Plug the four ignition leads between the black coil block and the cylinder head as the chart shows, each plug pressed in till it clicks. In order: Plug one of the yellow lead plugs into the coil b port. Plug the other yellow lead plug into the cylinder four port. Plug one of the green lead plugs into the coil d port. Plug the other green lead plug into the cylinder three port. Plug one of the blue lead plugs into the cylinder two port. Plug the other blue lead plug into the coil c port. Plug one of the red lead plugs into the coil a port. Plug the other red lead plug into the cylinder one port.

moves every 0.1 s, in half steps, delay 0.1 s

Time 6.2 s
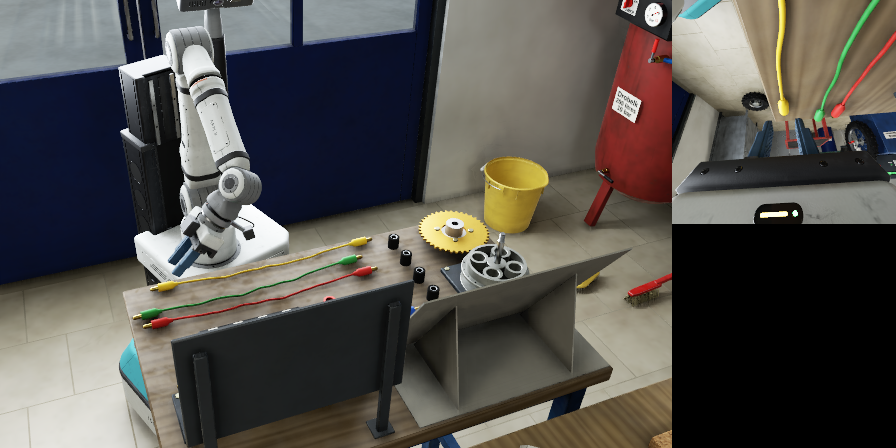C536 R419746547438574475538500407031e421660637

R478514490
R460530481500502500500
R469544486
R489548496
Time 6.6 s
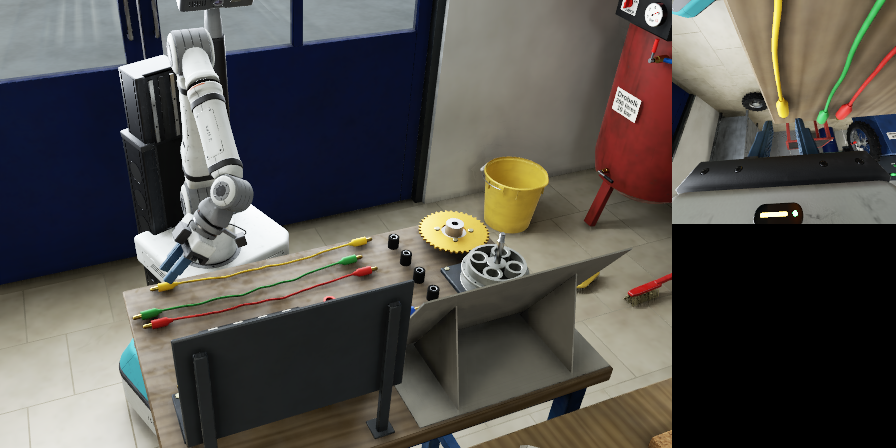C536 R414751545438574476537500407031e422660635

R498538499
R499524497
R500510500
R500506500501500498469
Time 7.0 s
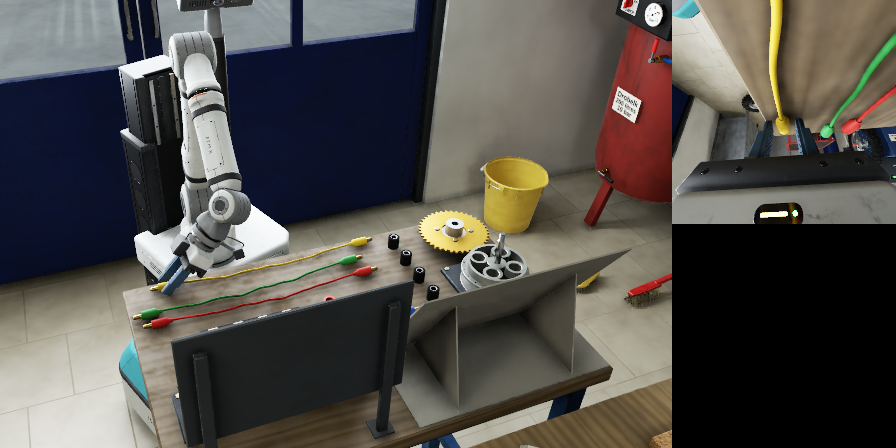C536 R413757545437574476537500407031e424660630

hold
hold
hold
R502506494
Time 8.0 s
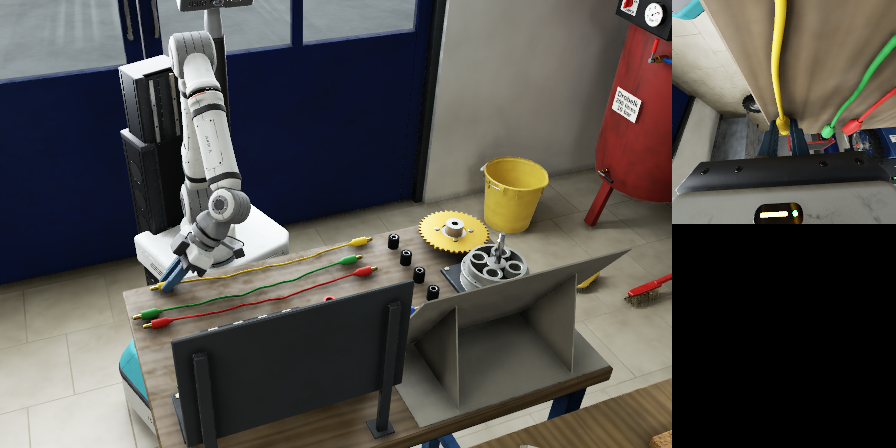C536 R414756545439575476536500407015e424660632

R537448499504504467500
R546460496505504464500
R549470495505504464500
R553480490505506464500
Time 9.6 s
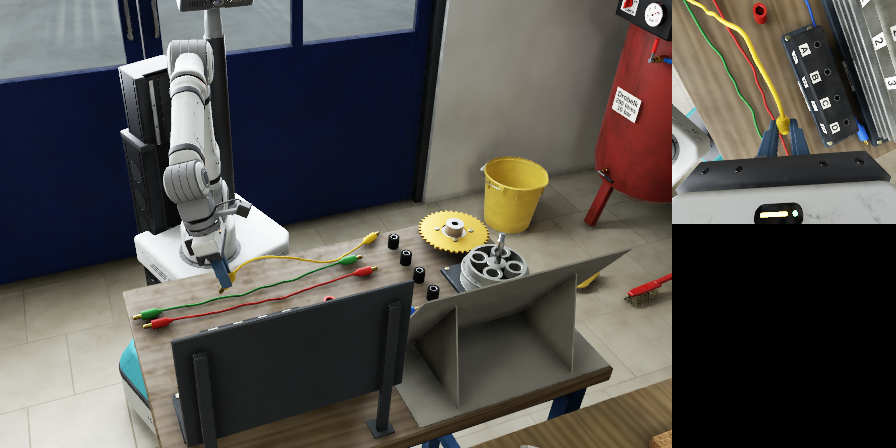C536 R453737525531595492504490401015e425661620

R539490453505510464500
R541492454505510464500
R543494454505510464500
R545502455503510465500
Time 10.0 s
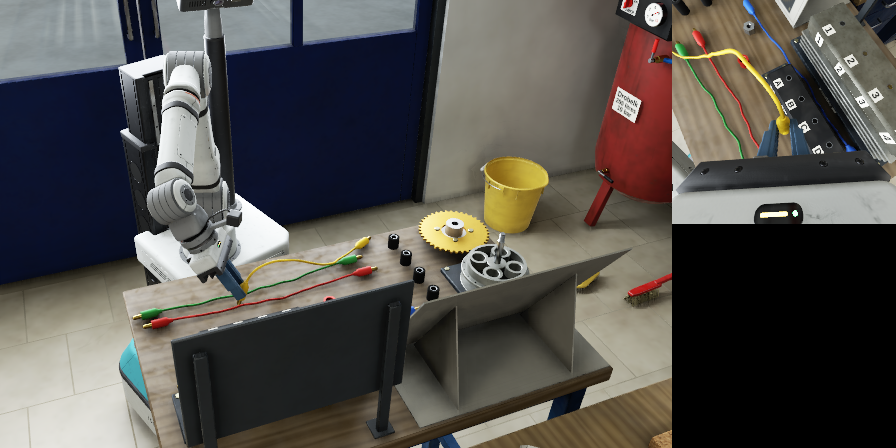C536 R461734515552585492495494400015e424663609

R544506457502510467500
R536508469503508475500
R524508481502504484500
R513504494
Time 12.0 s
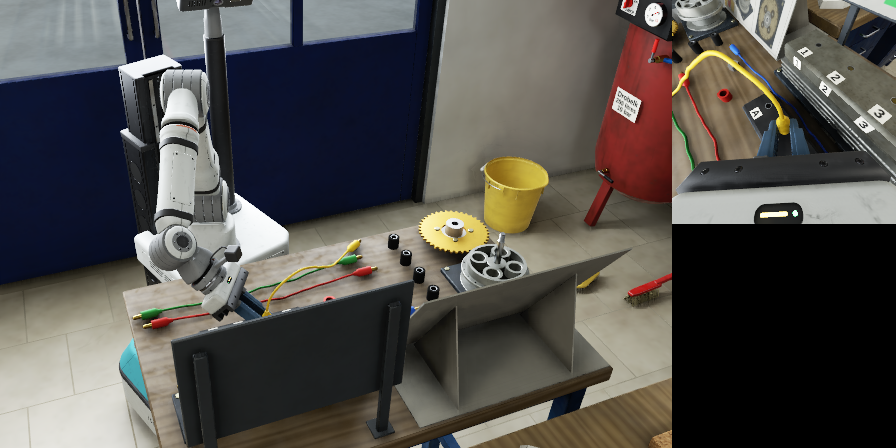C536 R474743505574567489486500401015e425667596

R503522499
R503516499
R500508500502500505500
R500504500501500503500
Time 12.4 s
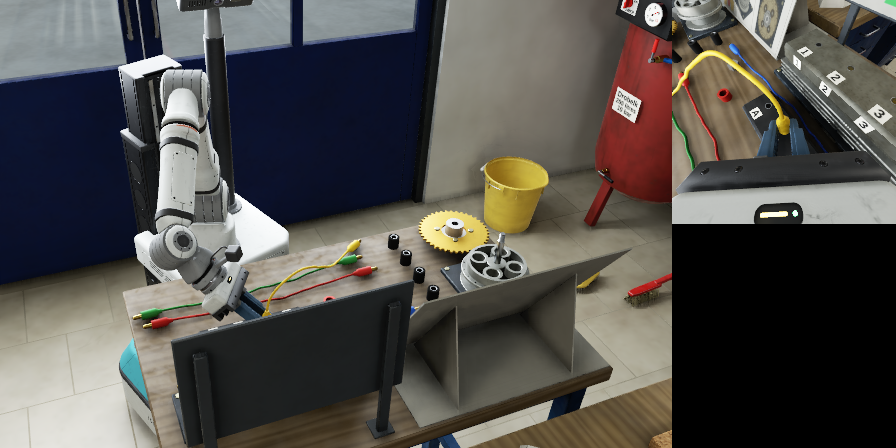C536 R474743505573567489486500401015e425667596

R500498500500500500500
hold
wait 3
R500498500500500500516
hold
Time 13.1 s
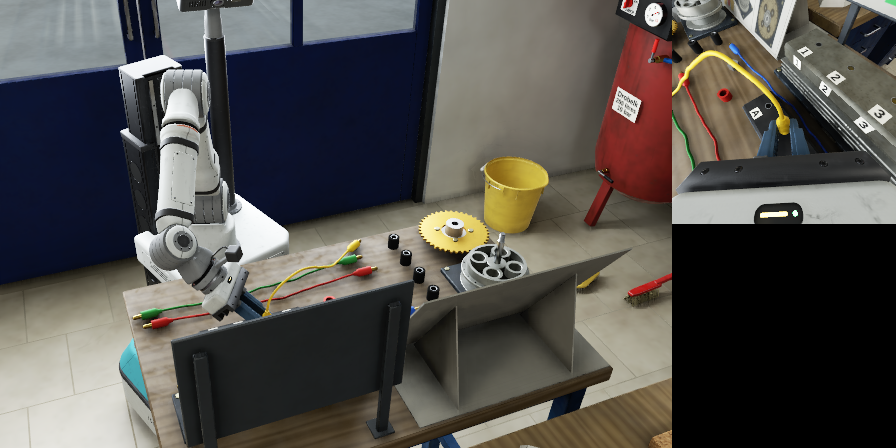C536 R474743505573568490486500401015e425667596

hold
hold
hold
hold
R493498502
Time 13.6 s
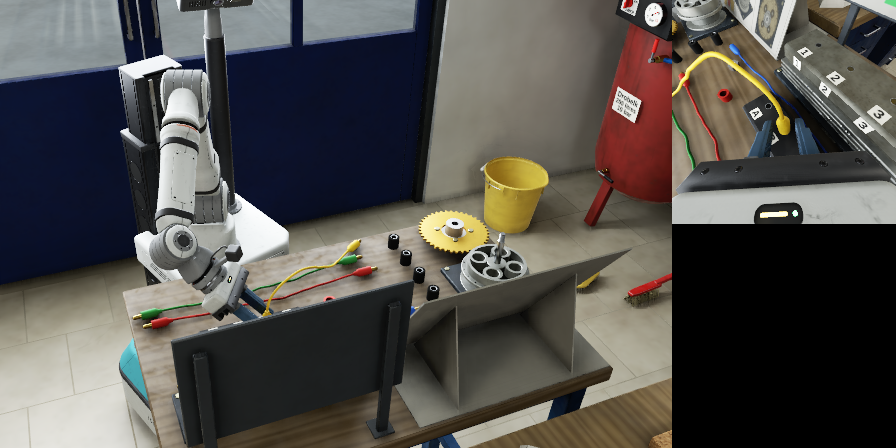C536 R474743505573568490486500401031e425667596

R480492503
R465484508501504503500
R452478514501510509500
R453474527502516516500
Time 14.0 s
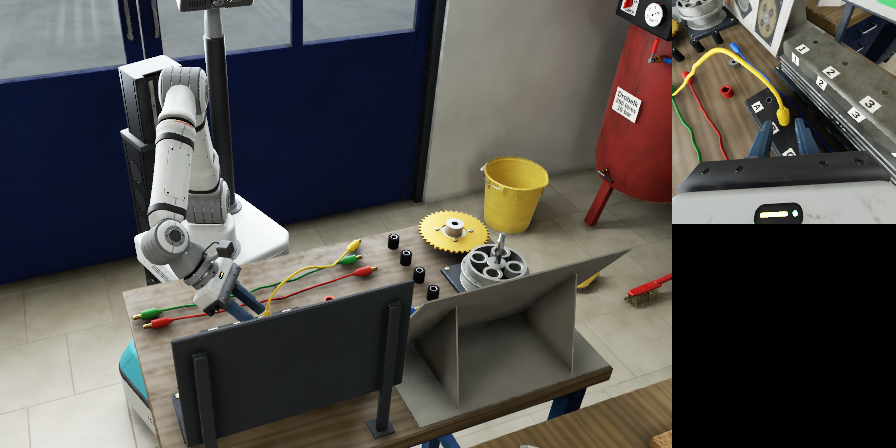C536 R470742506572568489485500401031e424667598

R462470539505522521500
R480472548508526524500
R498476555509528527500
R515482557510528525500
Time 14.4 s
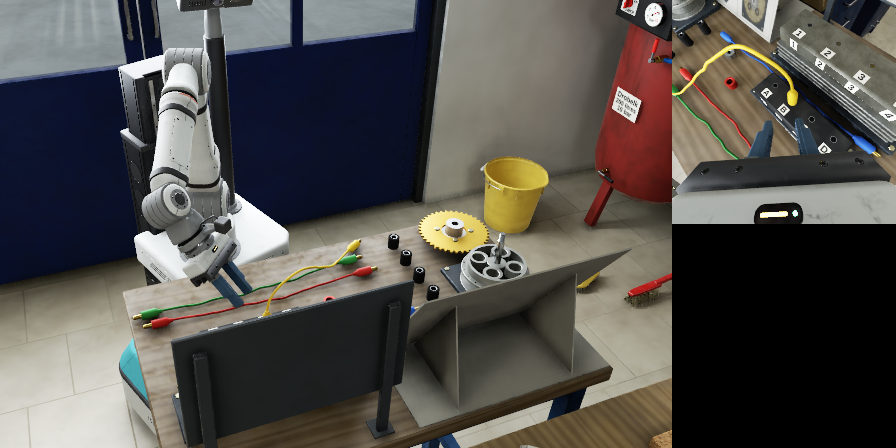C536 R462735515557580481467501406031e424662613

R525484559510528523500
R530488556512528524500
R535492554513528522500
R538494553514528520500
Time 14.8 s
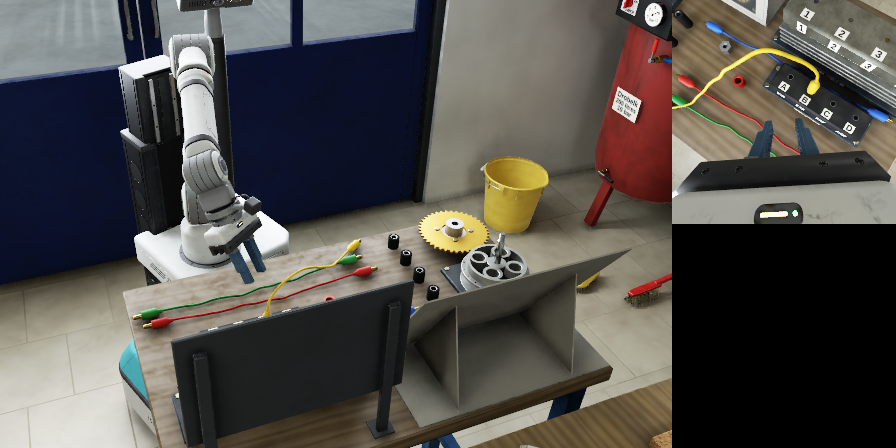C536 R467732527537590477448500414031e424660628

R538496553516530519500
R540496552518530520500
R541500550519528518500
R543502551520528516500
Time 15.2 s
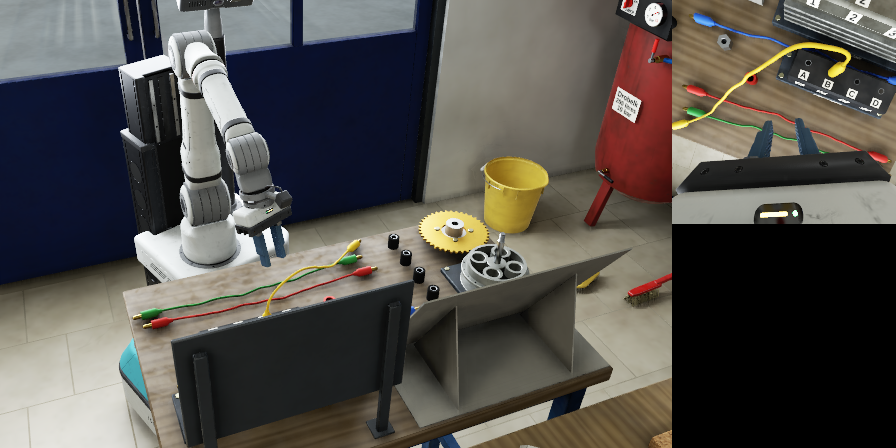C536 R476731538518597482431500428031e424660631

R543502551520530516500
R543502549520530514500
R544506547521530512500
R543506549522530510500
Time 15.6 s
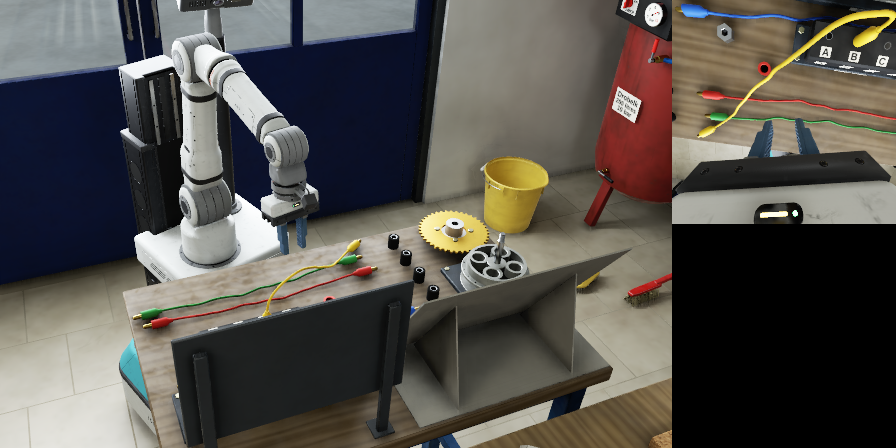C536 R485732549504600494417500445031e427660627

R544508547522530510500
R544510547524528509500
R547512546524528509500
R545514545523530507500
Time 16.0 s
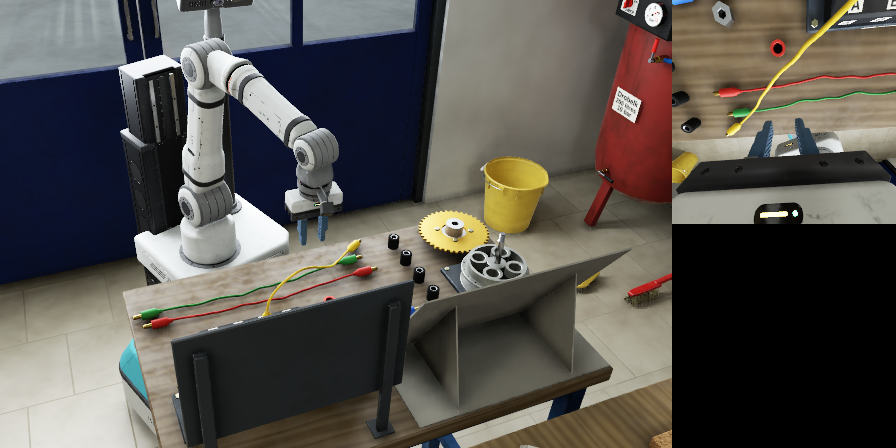C536 R494734559496599510407500464031e434661622

R545518545524530505500
R546518543525530503500
R546522541523530502500
R544526541523530502500
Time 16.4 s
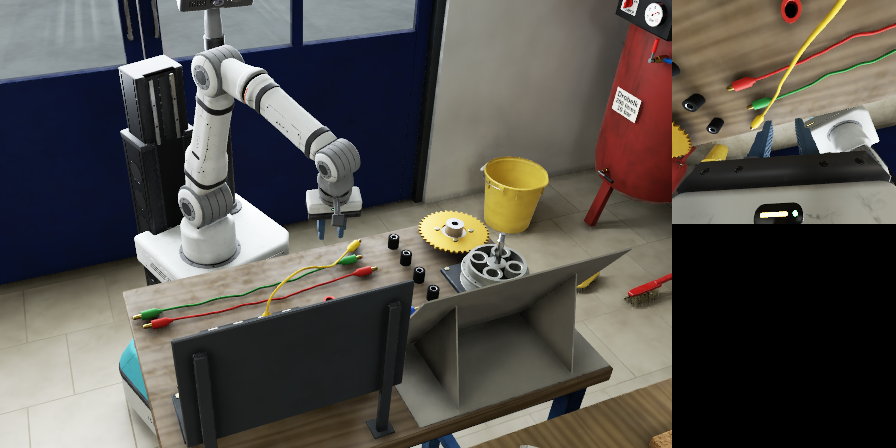C536 R504737568496596528401500486031e440663616

R543528538523530500500
R541530533524532499500
R534530528524532499500
R526526521520528497500
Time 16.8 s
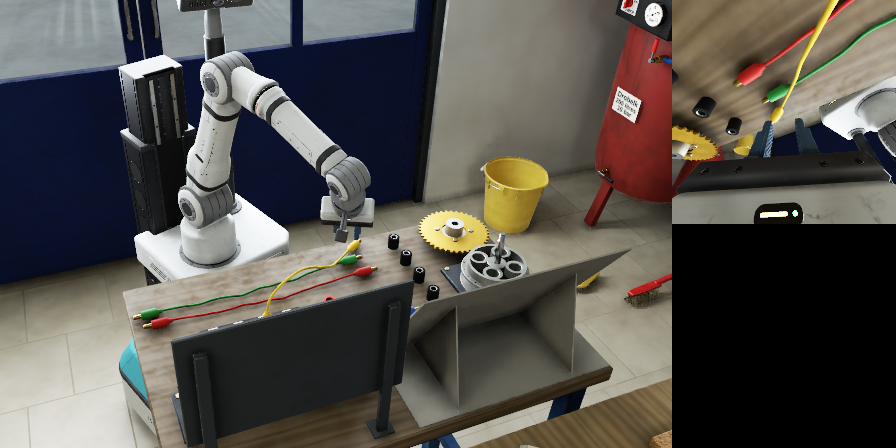C536 R513744576504590544400500509031e446665612

R517520511517522496500
R509510505510514495500
hold
R502500501500502500500
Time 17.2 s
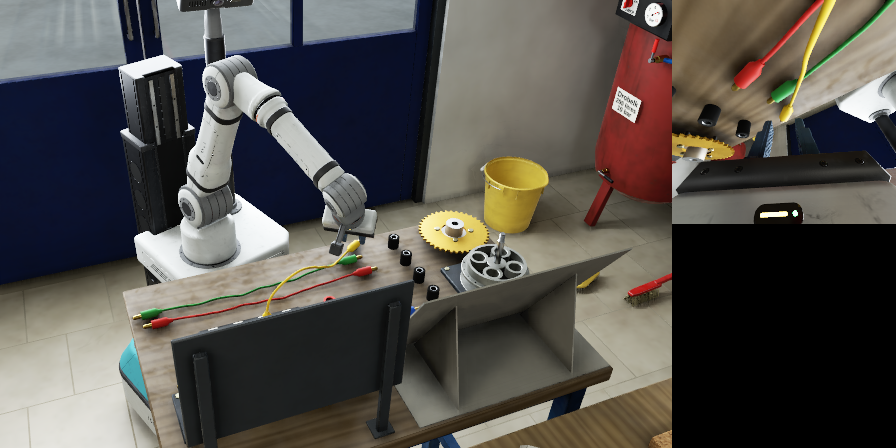C536 R517747578512585552403500523031e447666610

hold
hold
R499500508503506499500
R500502517507514498500
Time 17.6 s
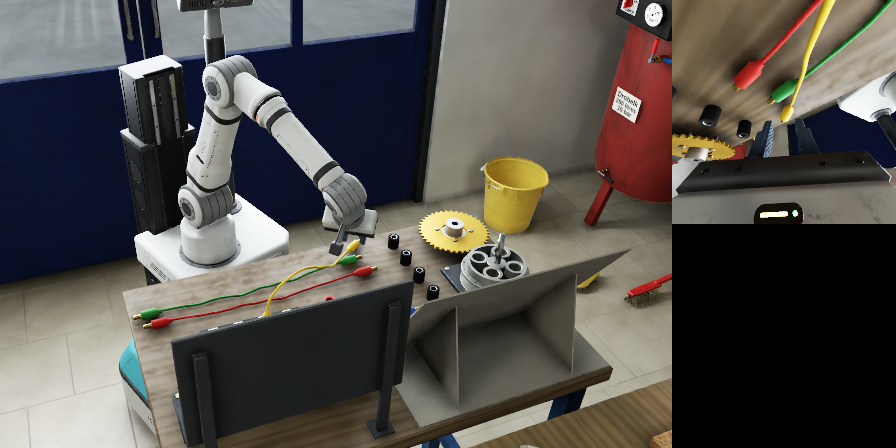C536 R517747579512585552403500524031e447666610

R499508525512520496500
R501516526513524494500
R499524519513526494500
R500528511513526494500
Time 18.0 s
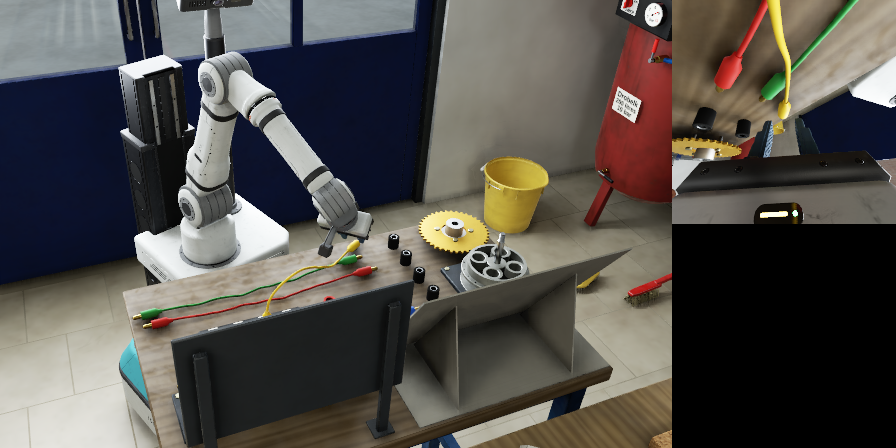C536 R517750584524580556408500539031e445665612

R500528504510522495500
R499524502508518497500
R498520499
R500516500501502498500
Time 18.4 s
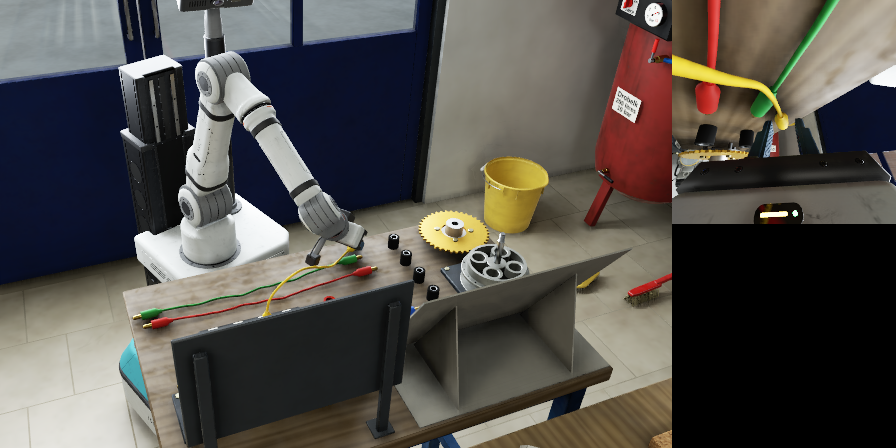C536 R517755585535575557415499553031e443665611

R502510501
R500504500
R500506500500500500469
hold
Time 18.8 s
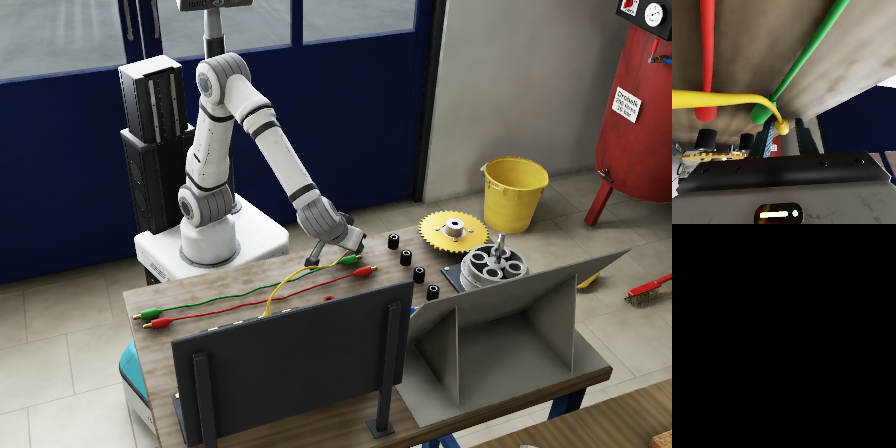C536 R517757585535574557415500553031e444665610

hold
hold
hold
hold
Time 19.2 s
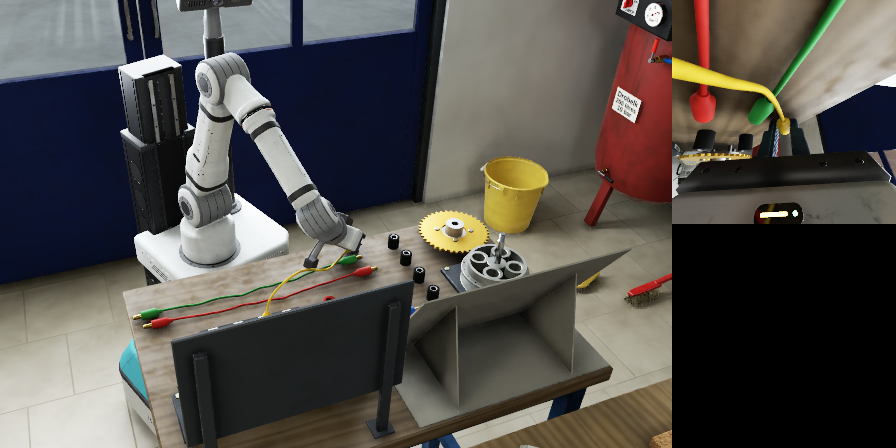C536 R516757585535574558415499553015e444665610

hold
hold
R502482494494502504500
R497458486488502508500
R484436468482502514500
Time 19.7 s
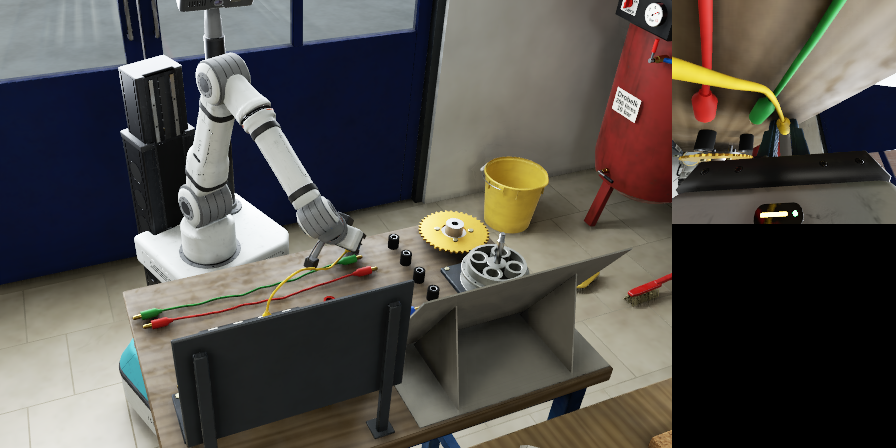C536 R517756584535575556415499553015e443665611

R475430448476504519500
R471438429472506522500
R469448419472506523500
R468456411471506525500
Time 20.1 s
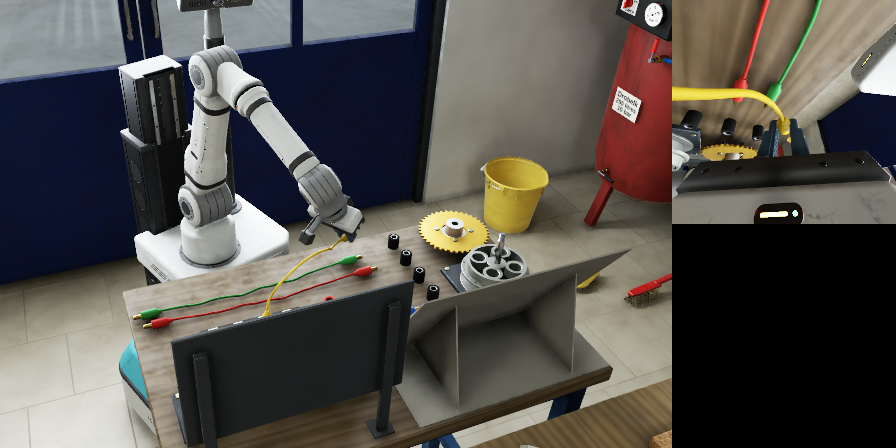C536 R512742574526587542417498556015e439663616

R470460405471506525500
R472464399472504523500
R474468394472504523500
R475470392472506523500
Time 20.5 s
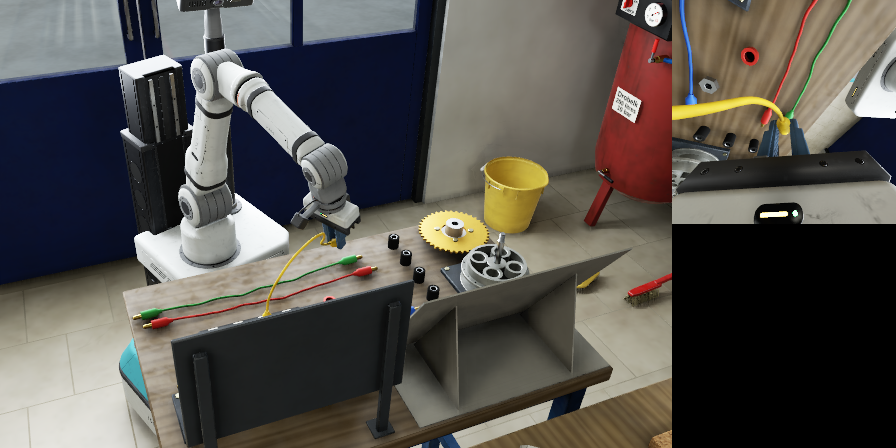C536 R506734557512596524420495559015e441664612

R477472393472506523500
R478474391472504522500
R476476390474504522500
R469480390474504522500
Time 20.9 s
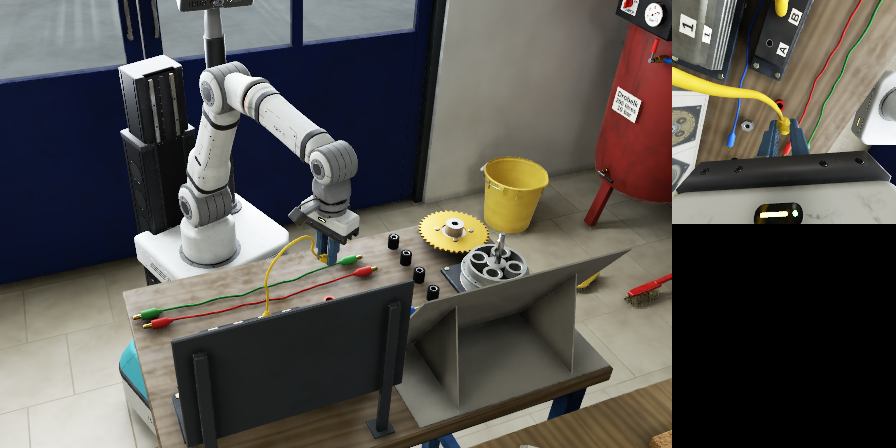C536 R501727531494600502423494564015e447668603

R464484392474504522500
R459486394472504522500
R452488396472504522500
R444492399474504522500
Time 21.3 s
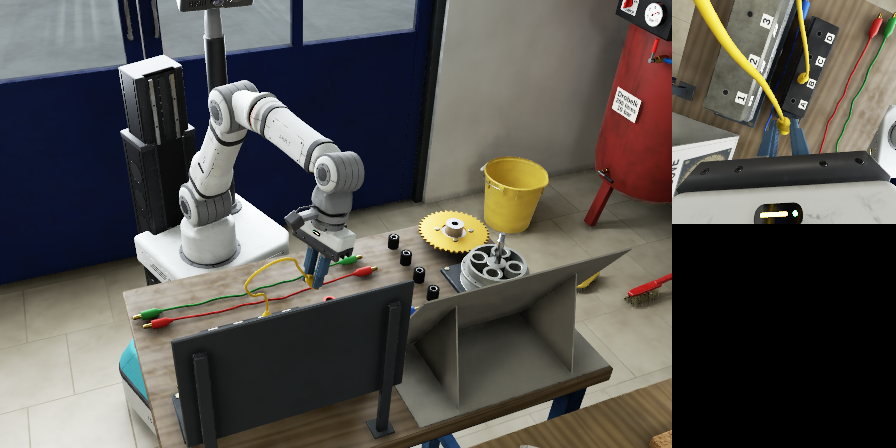C536 R493723508478596484426495567015e452674593

R437496403474504522500
R431498407475504520500
R427502412475504520500
R423506417475504520500
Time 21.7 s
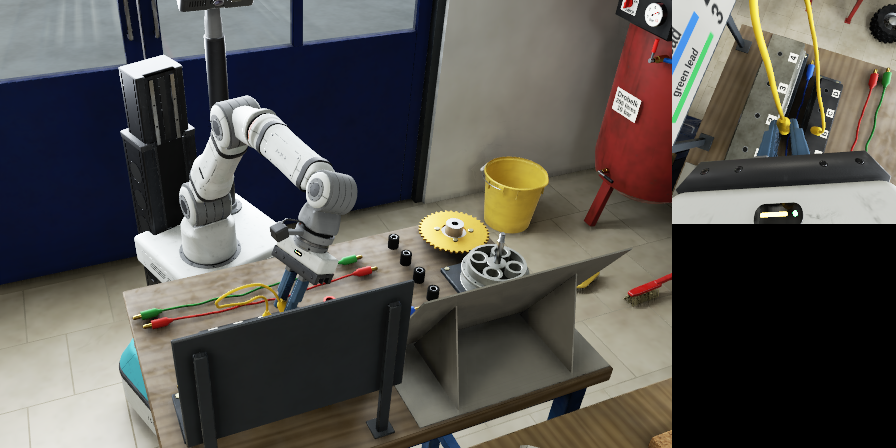C536 R480721487463588468430496571015e453678585

R421510421477504521500
R422514425478502519500
R428520432480502518500
R447520450484502513500
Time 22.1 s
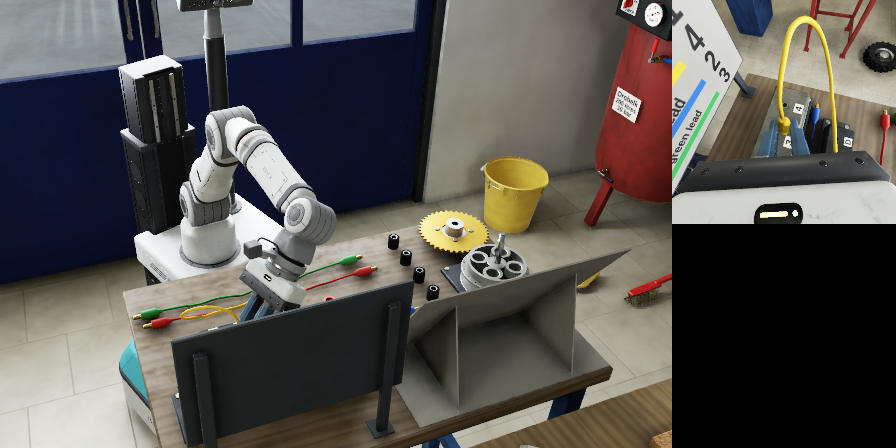C536 R465722472452576457432498573015e451681579

R466516470490502509500
R483508487
hold
hold
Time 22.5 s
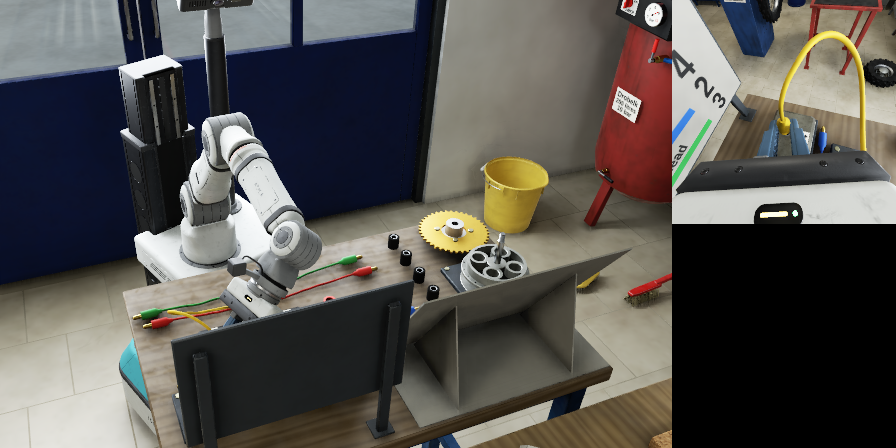C536 R455726463445567451433500575015e449682576

hold
hold
R497508501
R495514502498500499500
R495514502
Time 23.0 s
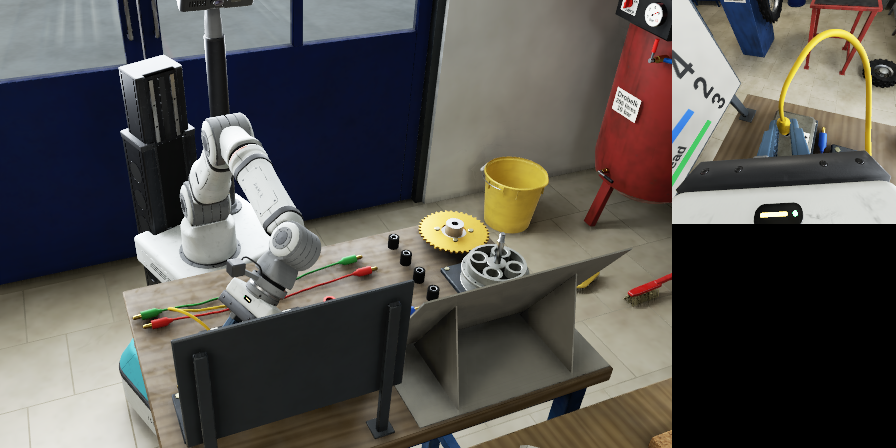C536 R455726463445567451433500575015e449682576

R497514501
R500516500
R500518500
R500518500
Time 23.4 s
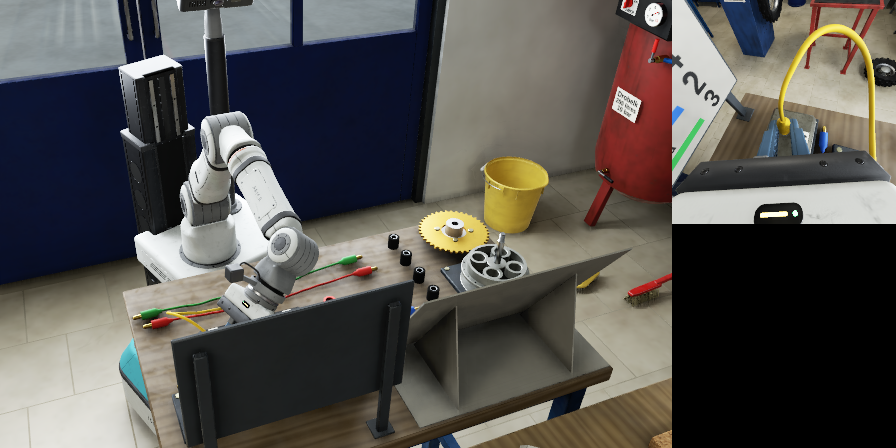C536 R454729463445567450433501575015e449682577

R499524497503500499500
R497528497
R499528497
R497532497
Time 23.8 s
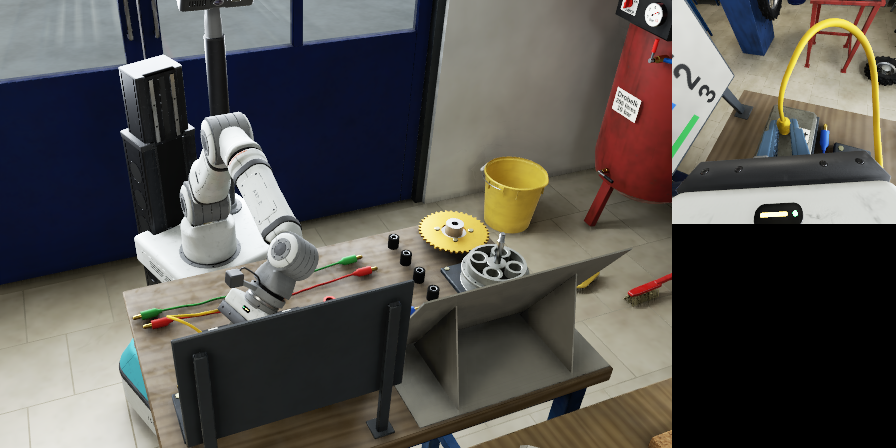C536 R454732463445567450433501574015e449682576

R497536497505500498500
R497536497508500497500
hold
R499528497
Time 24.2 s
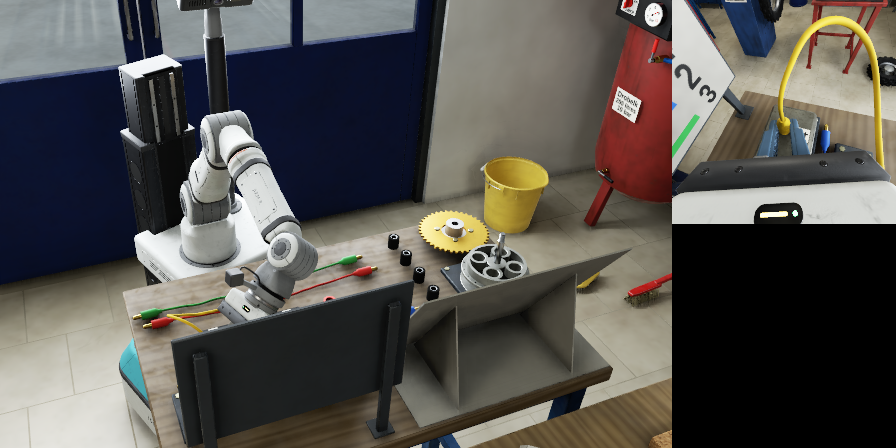C536 R454732463446567449433502574015e449682577

R499520497504500500500
R499514497504500501500
R500510500
R500508500502502501500
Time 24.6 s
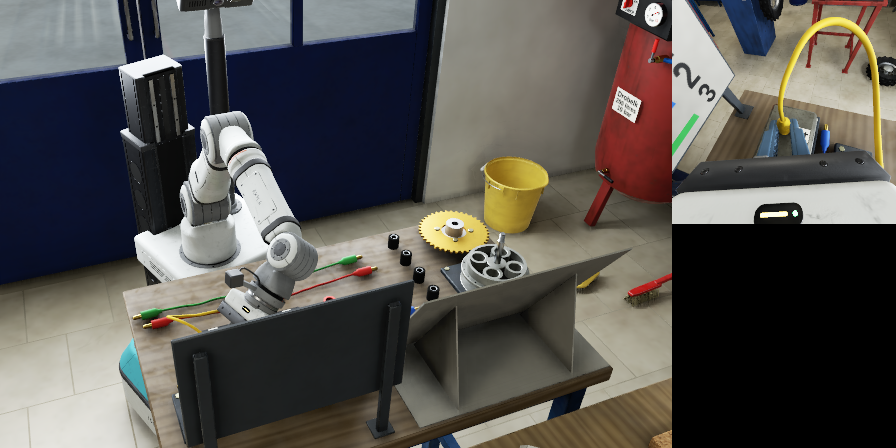C536 R454732463446567450433501574015e449682576

hold
hold
R498516499
R499524497503500499500
R497528497
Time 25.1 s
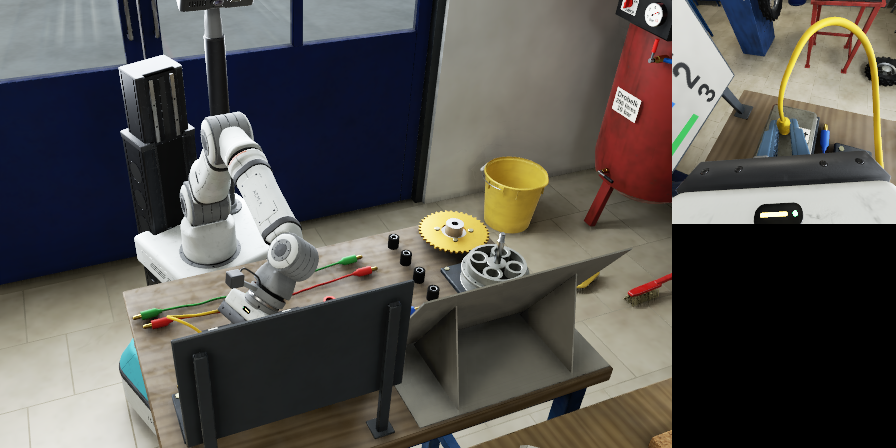C536 R454732463445567450433501574015e449682576

R497534497
R497534497505500498500
R497534497508500495500
R497534497511500494500
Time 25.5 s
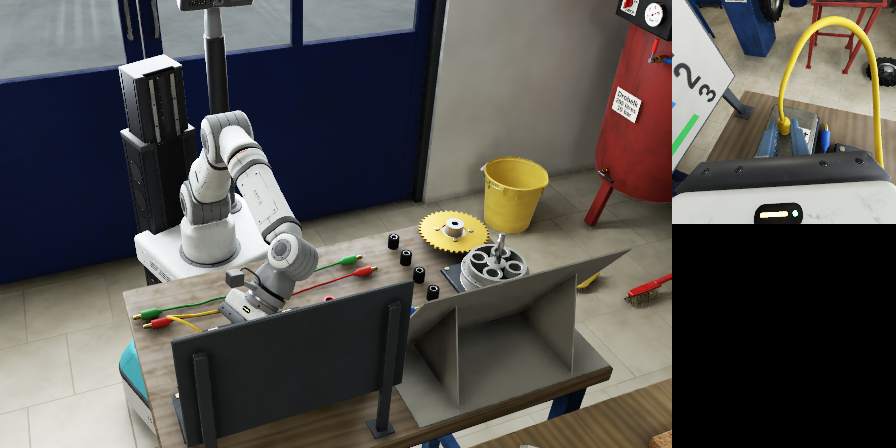C536 R454732463445567449433502574015e449682576

R497534497512500492500
R497524497512500492500
R497524497510500491500
R499516497505500498500
